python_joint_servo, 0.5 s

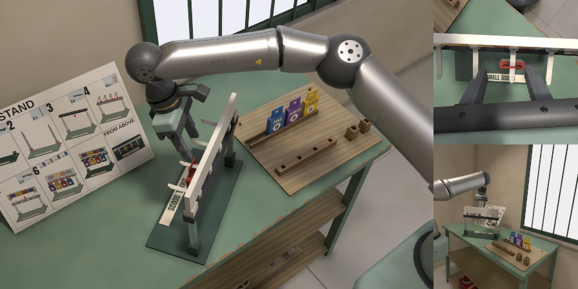R joints -2 66 71 62 125 -104 16, 552 291 271, -24 -22 -95, -69 73 0, 52. Torso joints 581. Camera 25 591 980, 53 -37 -76, -58 -82 0
arm.servo_j([-0.037, 1.159, 1.236, 1.083, 2.184, -1.810, 0.280])
arm.gripper.move(0.052)
torso.move(0.581)

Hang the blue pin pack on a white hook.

arm.servo_j([0.154, 0.991, 1.211, 1.266, 2.111, -1.760, -0.393])
